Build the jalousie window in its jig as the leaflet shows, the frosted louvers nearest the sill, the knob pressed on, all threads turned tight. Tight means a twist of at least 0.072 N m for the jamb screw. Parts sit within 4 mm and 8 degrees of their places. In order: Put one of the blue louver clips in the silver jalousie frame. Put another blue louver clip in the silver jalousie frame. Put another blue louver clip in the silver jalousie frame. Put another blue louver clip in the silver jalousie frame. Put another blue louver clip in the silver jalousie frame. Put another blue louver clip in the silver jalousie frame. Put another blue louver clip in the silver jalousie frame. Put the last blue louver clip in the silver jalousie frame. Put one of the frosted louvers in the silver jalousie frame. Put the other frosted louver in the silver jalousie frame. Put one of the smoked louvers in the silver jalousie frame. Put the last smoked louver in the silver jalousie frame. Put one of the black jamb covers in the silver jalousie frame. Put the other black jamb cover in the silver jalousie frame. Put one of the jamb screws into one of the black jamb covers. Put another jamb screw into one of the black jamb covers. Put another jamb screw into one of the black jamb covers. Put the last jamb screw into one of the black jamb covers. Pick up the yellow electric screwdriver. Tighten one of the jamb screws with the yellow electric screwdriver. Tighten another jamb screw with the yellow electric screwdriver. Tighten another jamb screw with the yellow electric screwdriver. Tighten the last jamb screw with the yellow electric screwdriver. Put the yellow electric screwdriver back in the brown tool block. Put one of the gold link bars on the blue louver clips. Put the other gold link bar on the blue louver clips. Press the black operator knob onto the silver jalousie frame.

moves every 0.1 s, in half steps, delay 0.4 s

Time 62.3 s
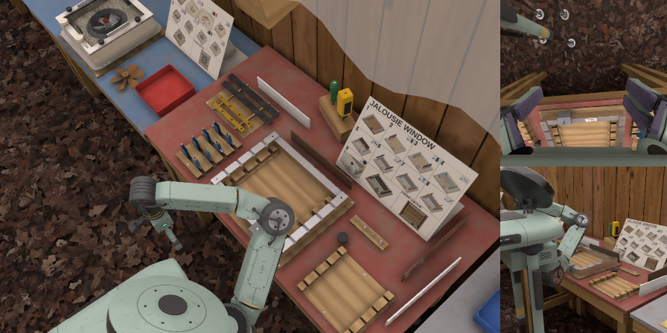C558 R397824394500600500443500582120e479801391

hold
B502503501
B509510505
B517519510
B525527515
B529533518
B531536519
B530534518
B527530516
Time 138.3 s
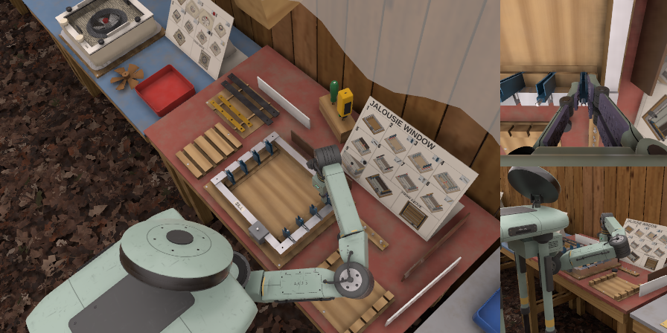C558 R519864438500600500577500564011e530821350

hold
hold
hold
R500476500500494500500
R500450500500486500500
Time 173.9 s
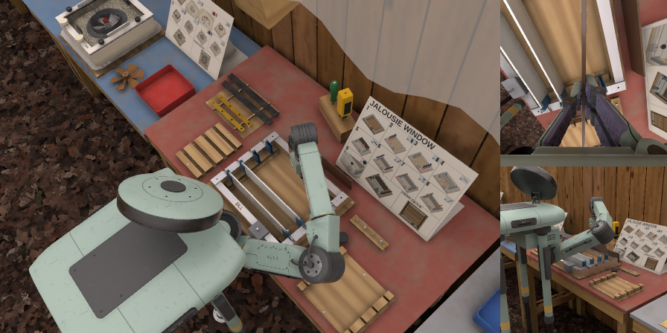C558 R501841444501600499593500538004e509804356

R477520518502484502500e524532535
R491512506502492500500e514522514
Re505506505
R500500500500500500500
hold
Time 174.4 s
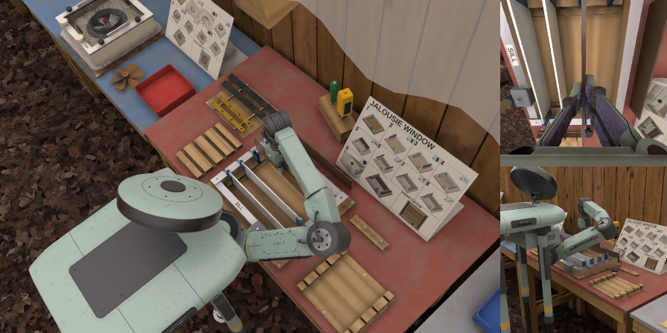C558 R483844457500600499578500563004e515804374

hold
hold
hold
R500500500
R500504502
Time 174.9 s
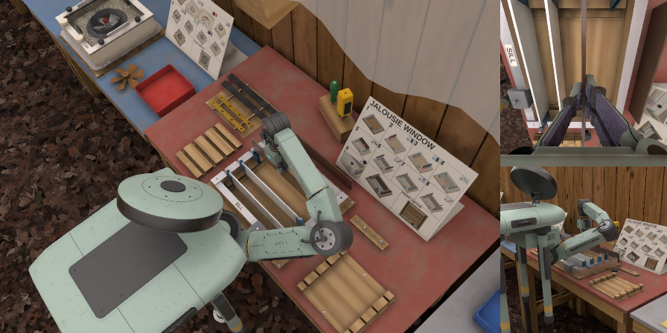C558 R483845457500600500577500564004e517807376

R500508502
R500510500
R500510498
R500510498
R500512500
R500512500
R500510500
R500510500
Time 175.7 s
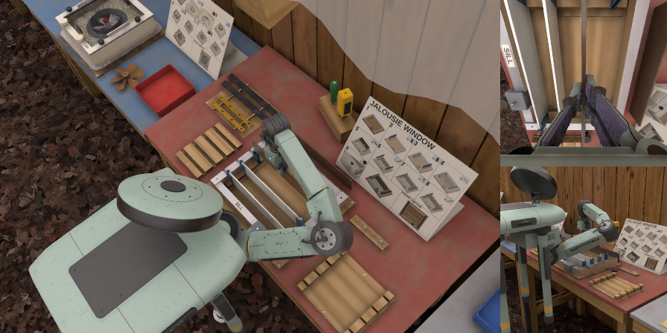C558 R483847457500600500577500564004e518807376

R500510500
R500508500
hold
hold
hold
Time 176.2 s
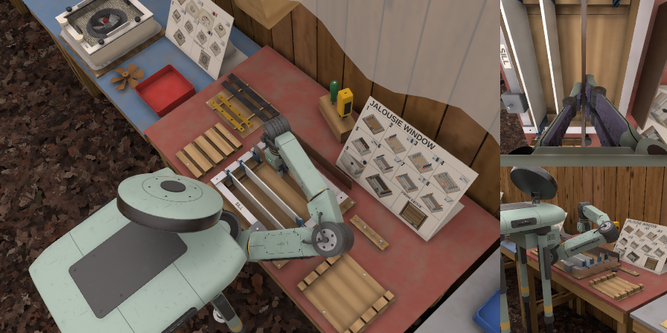C558 R483851457500600500577500564004e518809376

R500518500
R500540500
R500550500
R500550500
R500544500
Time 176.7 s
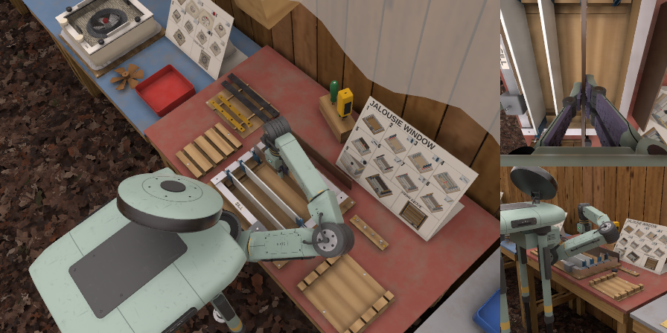C558 R483853457500600500577500564004e519810376

R500534500
R500518500
hold
hold
R500500500500500500518
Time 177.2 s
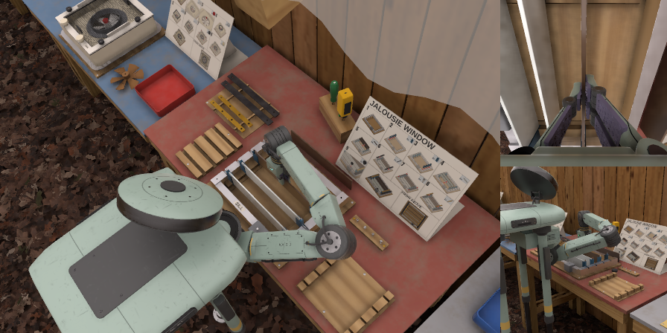C558 R483865457500600500577500564004e520814375

hold
hold
hold
hold
hold
hold
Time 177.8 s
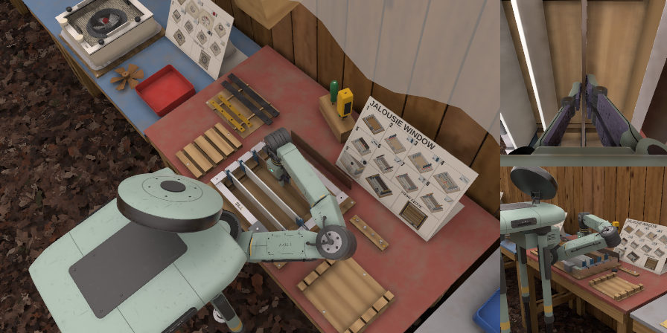C558 R483866457500600500577500564014e521815375

hold
R500478500
R502454502
R510432509
R521422517
R544434531498498500500
